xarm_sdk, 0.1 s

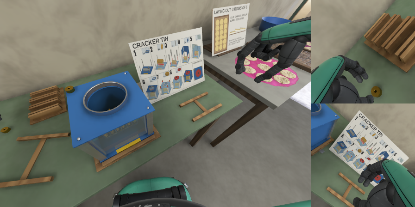R 364 -290 301, 0 0 -100, 88 48 0, 31, tips 15 24 124, 23 70 125, 7 70 125, -10 40 66, -22 39 59. L 442 610 61, 0 -1 -100, -99 -15 0, 33, tips 15 -22 125, 23 -70 125, 6 -71 125, -10 -40 66, -21 -39 60. Base. Head -7 42. Camera 152 -10 474, 62 -9 -78, -12 -99 2
right.set_servo_cartesian([363.5, -290.4, 300.8, 179.8, -0.2, 118.6])
right.set_gripper_position(271)
right.move_thumb(15.1, 24.3, 124.4)
right.move_index(23.5, 70.0, 125.1)
right.move_middle(6.5, 69.9, 125.3)
right.move_ring(-9.9, 39.9, 65.9)
right.move_little(-21.8, 38.8, 59.1)
left.set_servo_cartesian([442.0, 610.2, 61.2, -179.9, -0.4, -81.4])
left.set_gripper_position(294)
left.move_thumb(15.3, -22.5, 124.5)
left.move_index(23.3, -70.4, 125.4)
left.move_middle(6.3, -71.1, 125.3)
left.move_ring(-9.8, -40.3, 65.9)
left.move_little(-21.1, -38.8, 59.9)
base.move(0.0, 0.0, 0.0)
head.move(-7.0, 42.2)

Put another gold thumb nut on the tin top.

right.set_servo_cartesian([363.4, -290.4, 300.7, 179.9, -0.2, 118.6])
right.move_thumb(15.2, 24.2, 124.4)
right.move_ring(-9.9, 39.9, 66.1)
right.move_little(-21.3, 38.9, 58.6)
left.set_servo_cartesian([442.6, 610.2, 60.2, -179.7, -0.3, -81.5])
left.move_thumb(15.8, -22.2, 124.6)
left.move_index(23.4, -70.2, 125.4)
left.move_middle(5.8, -71.2, 124.9)
left.move_ring(-9.9, -40.5, 65.9)
left.move_little(-21.1, -39.2, 59.3)
base.move(-0.2, 0.0, 0.0)
head.move(-7.0, 42.1)
